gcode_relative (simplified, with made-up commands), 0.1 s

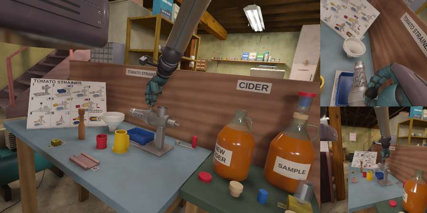R 565 105 965, -1 0 -100, 50 87 0, 18, tips 16 29 124, 24 62 125, 7 63 126, -10 43 56, -22 42 51. Camera -38 -335 1110, 82 53 -21, 56 -82 9

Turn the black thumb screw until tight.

G91 G1 X0.0 Y0.0 Z0.0 A0.0 B0.0 C0.0 S4.7
M100 (thumb) -0.5 -14.3 4.5
M100 (index) 1.1 7.2 1.7
M100 (middle) 0.4 7.5 2.5
